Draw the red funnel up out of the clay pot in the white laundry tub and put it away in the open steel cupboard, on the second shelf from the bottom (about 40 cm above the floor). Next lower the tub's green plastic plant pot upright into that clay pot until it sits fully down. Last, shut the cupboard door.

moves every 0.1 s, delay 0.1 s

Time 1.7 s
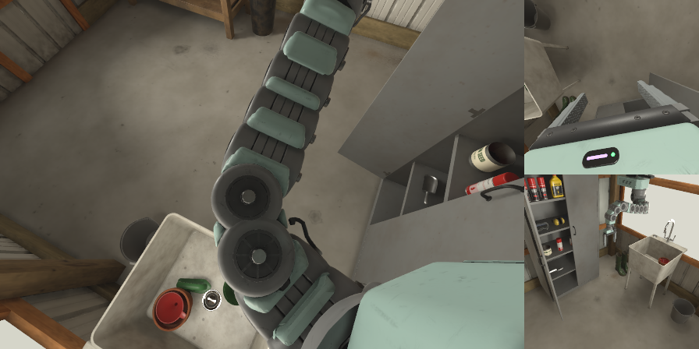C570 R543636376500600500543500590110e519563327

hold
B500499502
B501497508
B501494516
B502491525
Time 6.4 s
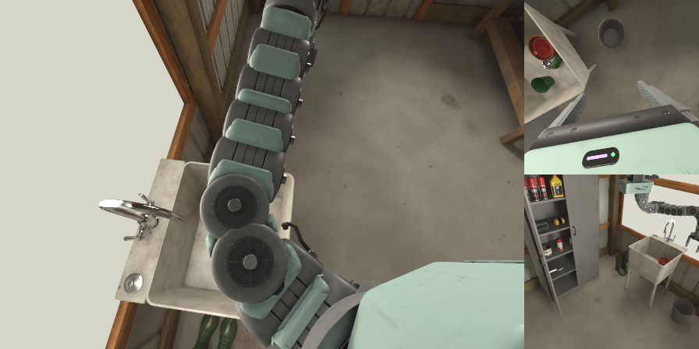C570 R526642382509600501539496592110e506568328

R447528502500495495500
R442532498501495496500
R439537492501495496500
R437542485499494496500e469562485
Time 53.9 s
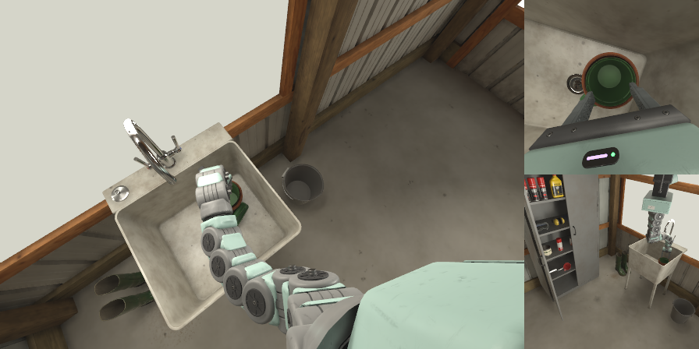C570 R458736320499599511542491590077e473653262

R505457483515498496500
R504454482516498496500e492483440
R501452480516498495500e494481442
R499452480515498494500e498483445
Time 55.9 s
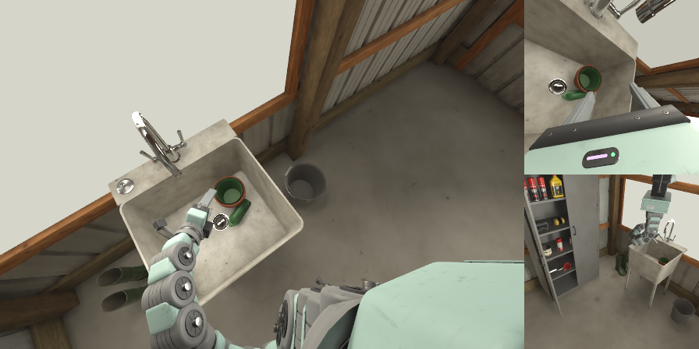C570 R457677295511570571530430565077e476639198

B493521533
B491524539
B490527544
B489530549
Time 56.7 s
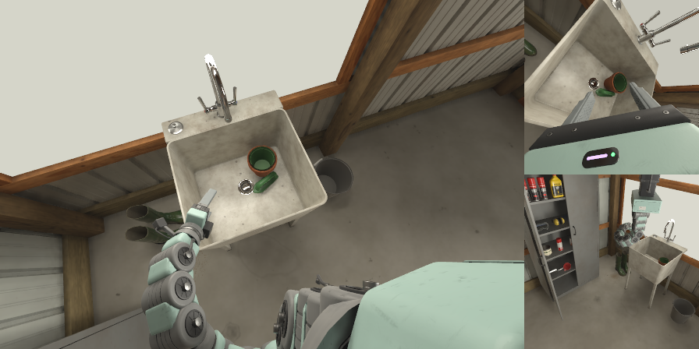C570 R457677295511570571530430565077e476639201

B484543570
B483545573
B482546575
B481547578
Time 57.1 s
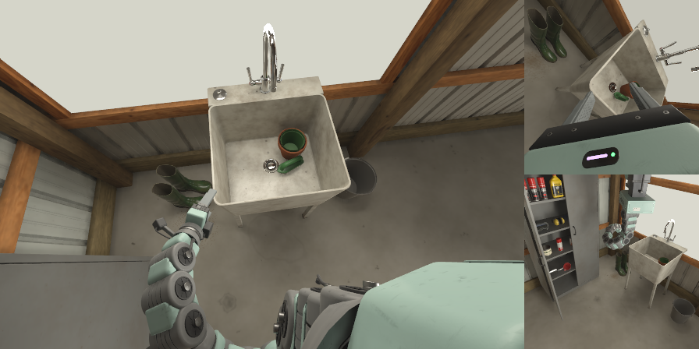C570 R457677295511570571530430565077e476639201

B480549580
B480550582
B480550583
B480550583
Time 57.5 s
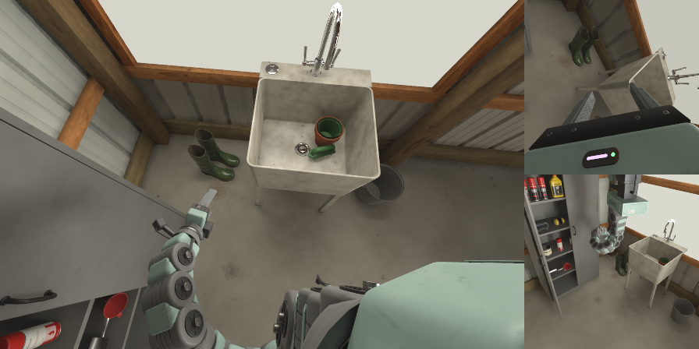C570 R457677295511570571530430565077e476639202

B480551583
B480551584
B480551583
B480550582
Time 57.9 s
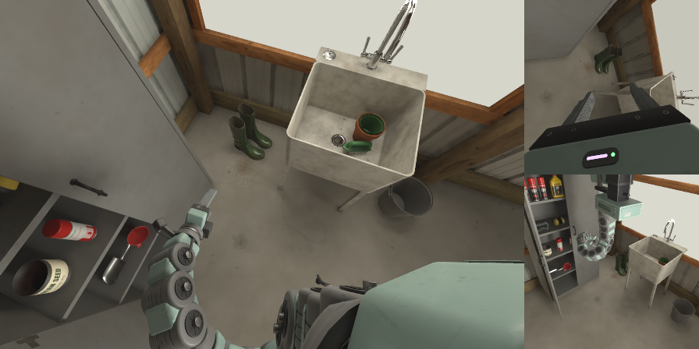C570 R457677295511570571530430565077e476640202

B481549580
B481548579
B482546577
B482545574
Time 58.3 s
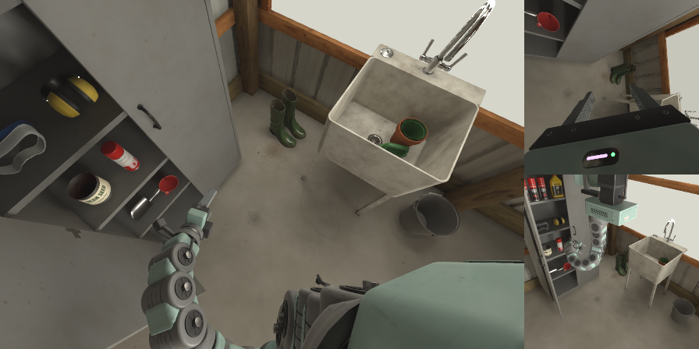C570 R457677295511570571530430565077e476640202

B483543570
B484541567
B486539564
B487537560
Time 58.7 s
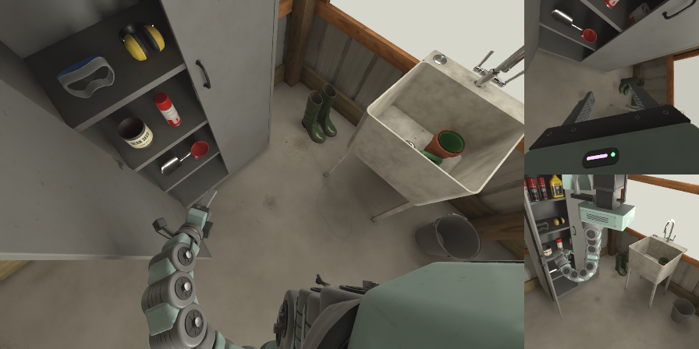C570 R457677295511570571530430565077e476640201

B488534555
B489531550
B490528545
B491525540
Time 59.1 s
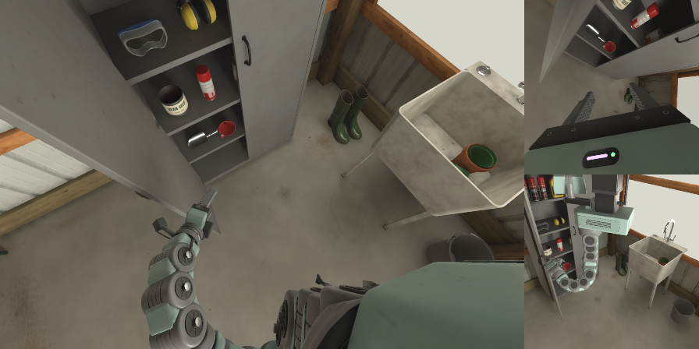C570 R457677295511570571530430565077e476640199

B492521535
B494518529
B495515524
B496511518
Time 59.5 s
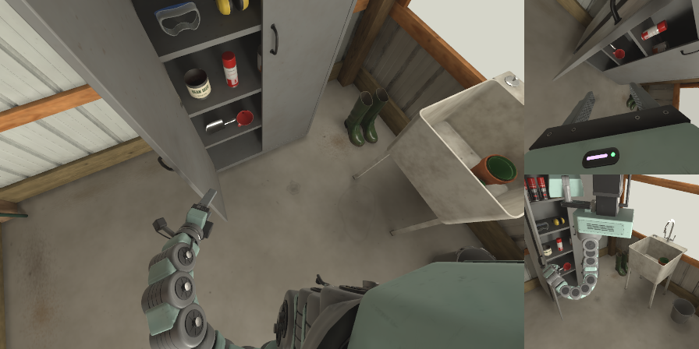C570 R457677295511570571530430565077e476639198

B498507512
B499503506
hold
hold
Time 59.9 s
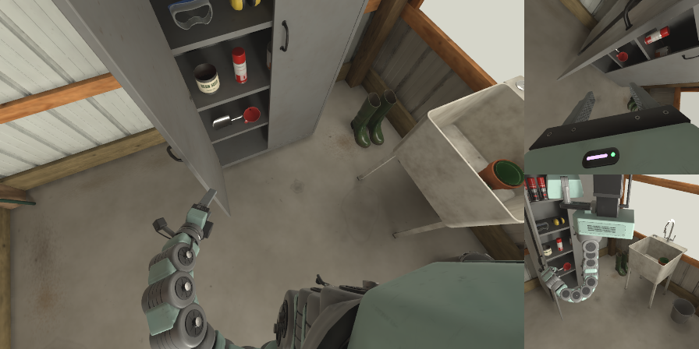C570 R457677295511570571530430565077e476639197

hold
hold
R486485506503501499460
R471469511506502498460
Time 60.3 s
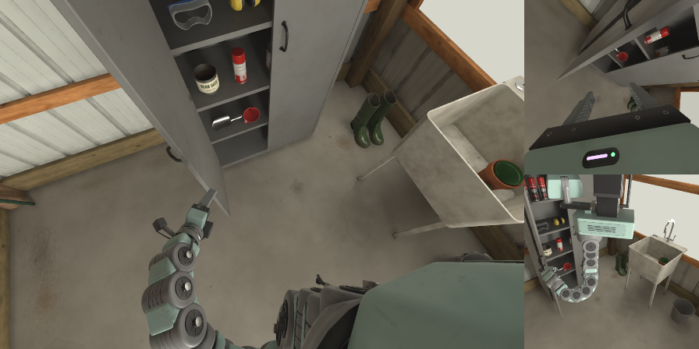C570 R456676295511570571530430564077e476639197

R463462514508503498460
R465462515508503498500
R467463517507503498500
R467462518508503498460
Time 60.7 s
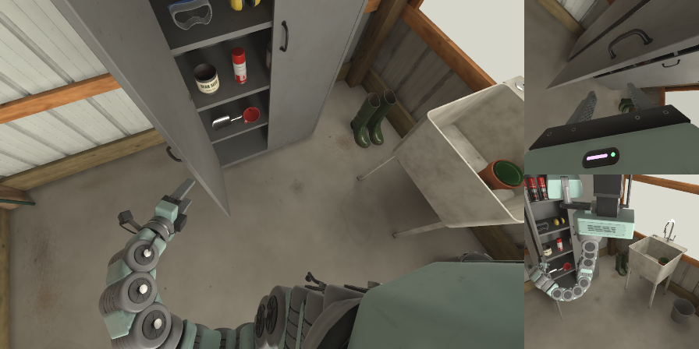C570 R441660301517561578530422554064e462639203

R469463519508503498460e465487522
R470462521508503498460
R471461524507503498460
R475462526507504498500
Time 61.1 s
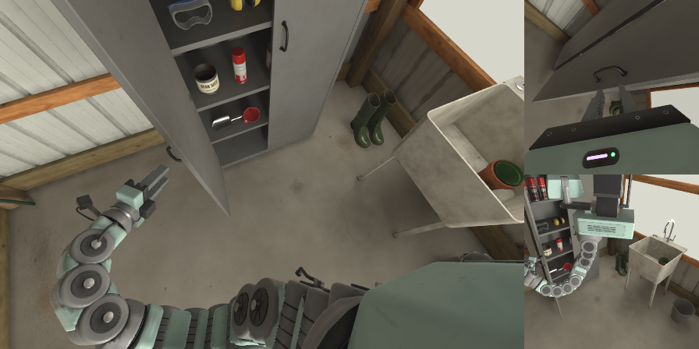C570 R428644309523550583530415543028e447634213

R479461530508504499500
R482462533508503498500
R485463535507503498500
R487462536507504498500
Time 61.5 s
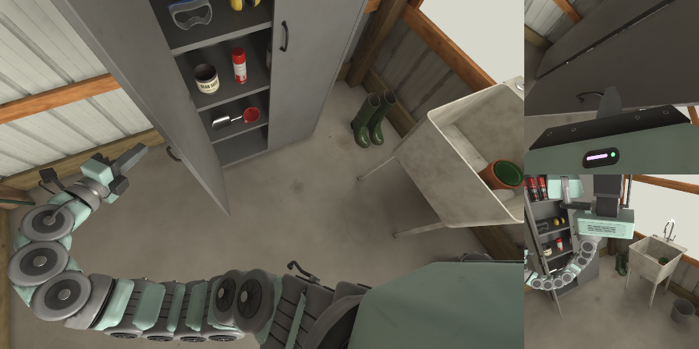C570 R419627323530540586529410532000e435627227

R488463537507504498500
R491465535507503499500
R495480522
R498493507501500500500
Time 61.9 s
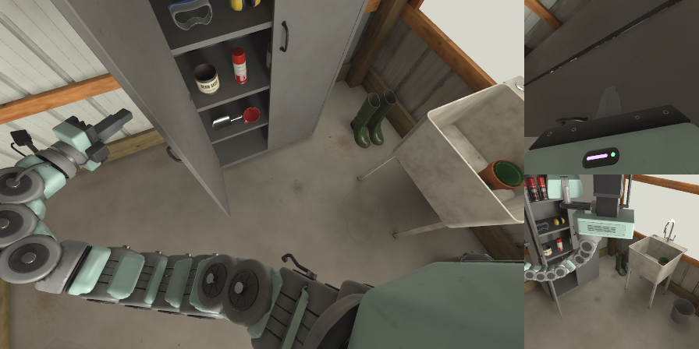C570 R415612338537531588528406521000e426618243

hold
hold
R513500504501500500500
R526499508501501500500
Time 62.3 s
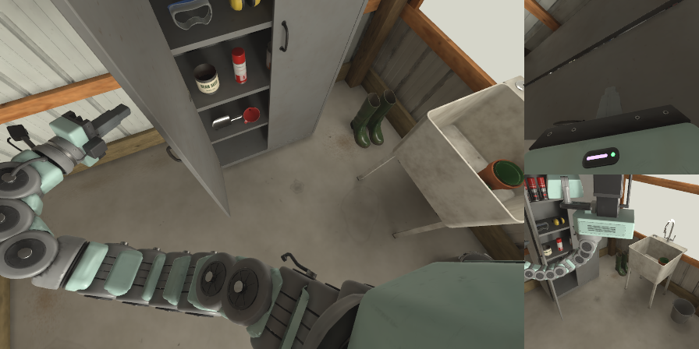C570 R415612338536531588528406521000e426616245

R533500510501502499500
R531498509502502499500
R531499509501503499500
R531500509501503500500
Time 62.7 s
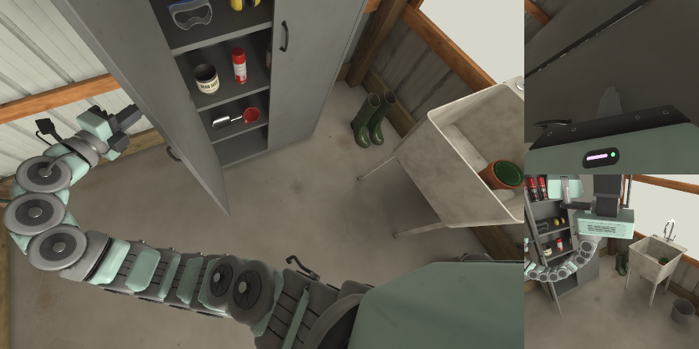C570 R428611342539529588528406518000e431622246

R532499511501503500500e513506506
R533499511501502499500
R535499512502502499500
R538499514502502499500
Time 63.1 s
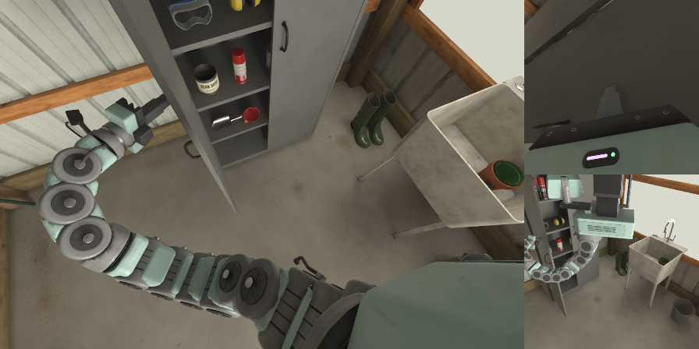C570 R442611347541527587528405517000e436625248

R541498518502502499500
R540498521503501499500
R539499524503500499500
R537500527503500500500
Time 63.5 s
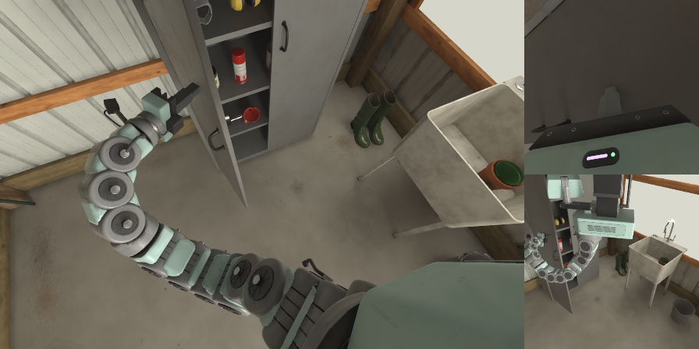C570 R459610355543524587527405513000e445630254

R535499529503500500500e520506519
R533499531503499499500e519504520
R532500533502498499500e520504522
R530500535503498499500e520504524
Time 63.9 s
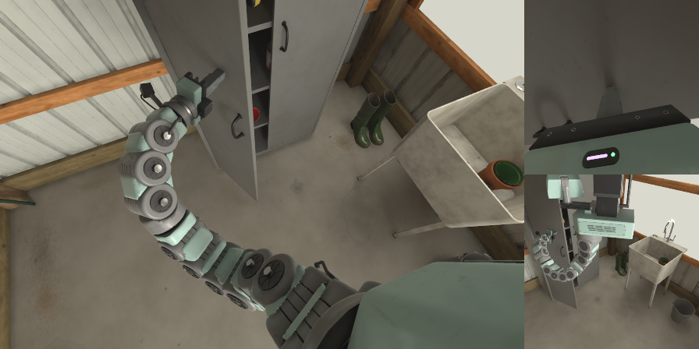C570 R474610368543520588526404509000e453632262

R527500537503497500500
R524500539502496500500
R523500540502496499500
R520500541502495499500
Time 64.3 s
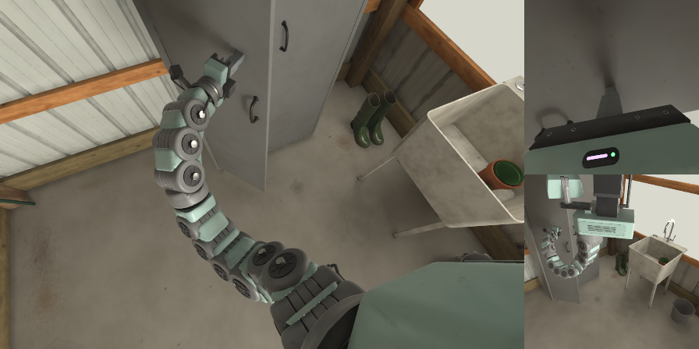C570 R486610384539517590526404507000e462633274

R518501542502495500500
R515499544502494500500
R512500545502494500500e520494530
R509501544502494500500
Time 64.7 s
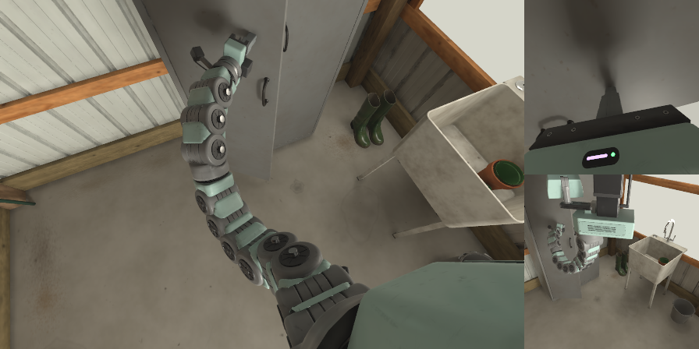C570 R493610402534514593524403506000e472632287

R505500542501493500500
R503499540501493500500
R501499539501493500500
R499501538501493500500
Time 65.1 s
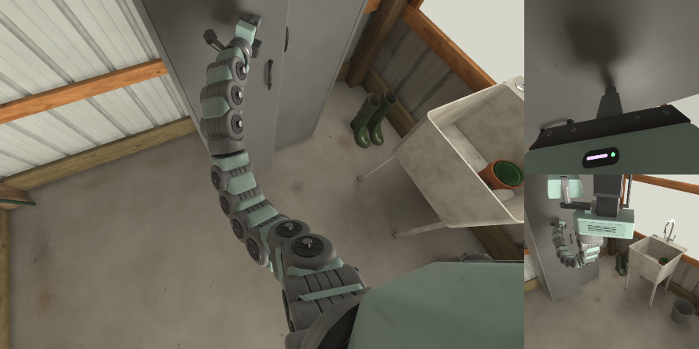C570 R496610420526512596524403506000e480629300

R497498535501493500500
R495500531500493500500
R494500529500493501500
R493499529501494501500
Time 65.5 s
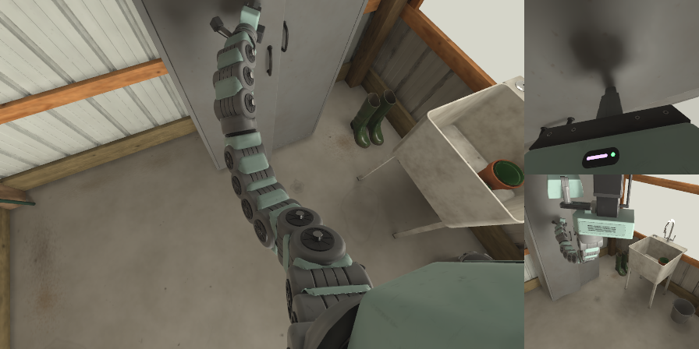C570 R496610434518511598523403507000e489626311

R494498526501494500500
R494501521500495500500
R493498518500495501500
R492499517500496501500
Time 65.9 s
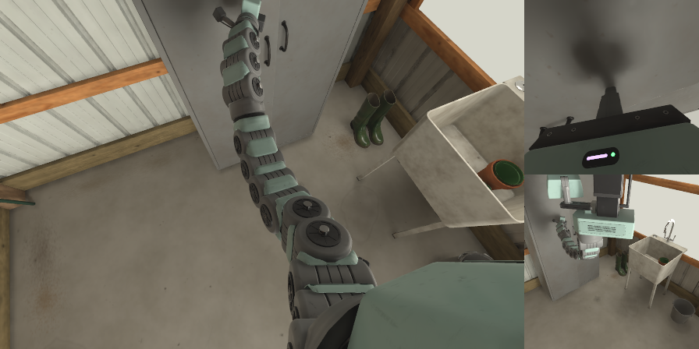C570 R494608445511509599523403507000e495621320

R495500516500496500500
R494500516500496500500
R495498516500496500500
R494498514500496500500
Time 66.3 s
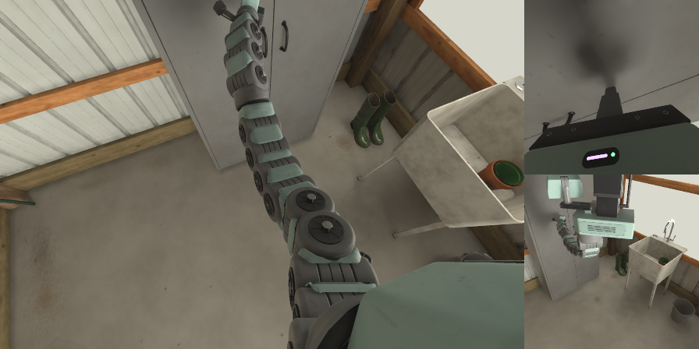C570 R492608452506509599523403507000e498617325

R496501509
R498498504
R499499502
hold
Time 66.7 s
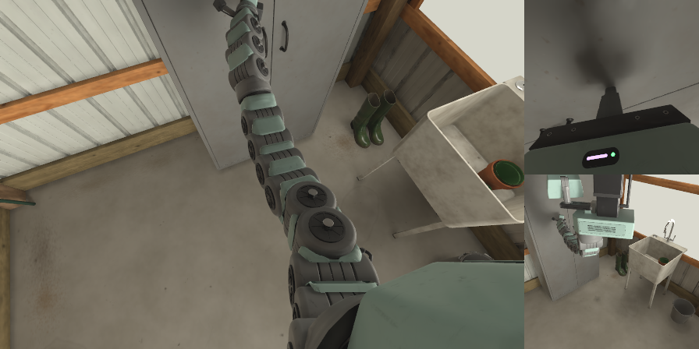C570 R490607455504509600523403508000e500614329

hold
hold
R503500484
R505499469500499500540
R507499461500500500540
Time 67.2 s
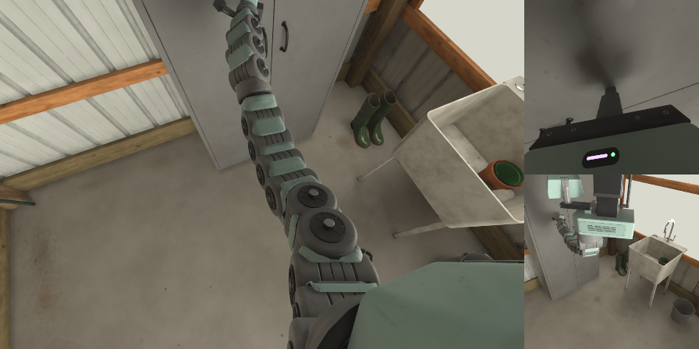C569 R490607453503509600523403508000e500615327

R508498463500500500540
R507498463500500500540
R508498463500501500540e482504463
R507498463500501500540
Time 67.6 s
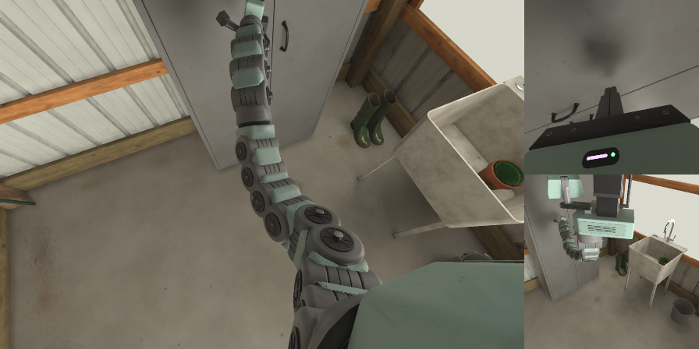C570 R493607437502510600523403509004e495622313

R508499466500501500540
R505501478500500500540
R502500492500500500540
R500500500500501500540
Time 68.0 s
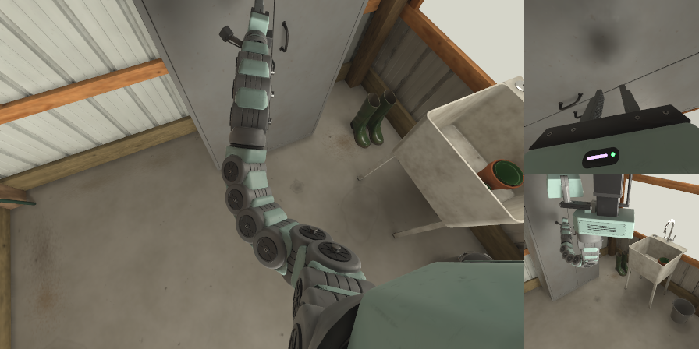C570 R496607423502509600523403509040e489623300

R499501500500501500540
R500501499500500500540
R500500500500500500540
R500500500500500500533
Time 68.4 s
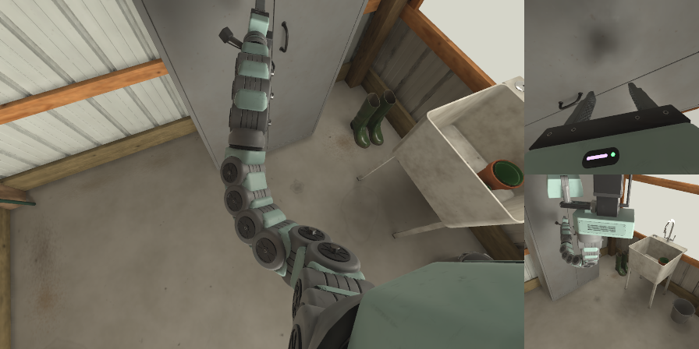C570 R496607423503509600523403508076e488623300

hold
hold
hold
hold
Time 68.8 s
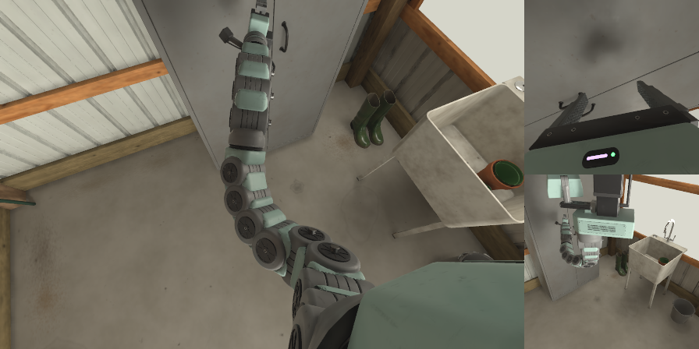C570 R496607423503509600523403508110e488623300

hold
hold
hold
hold
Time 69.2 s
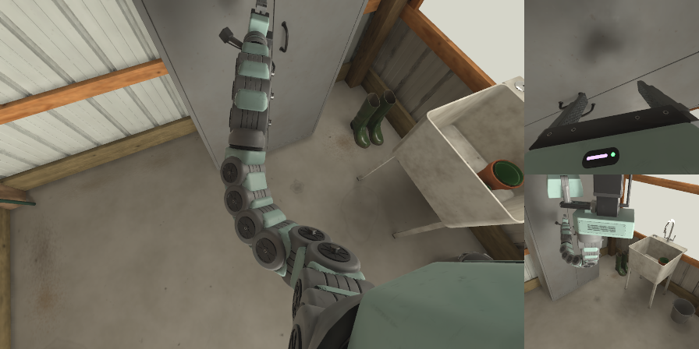C570 R496607423503509600523403508109e488623300

hold
hold
hold
hold
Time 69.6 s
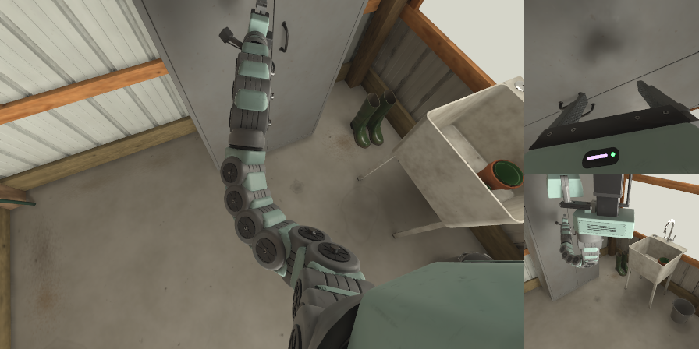C570 R496607423503509600523403508109e488623300

done
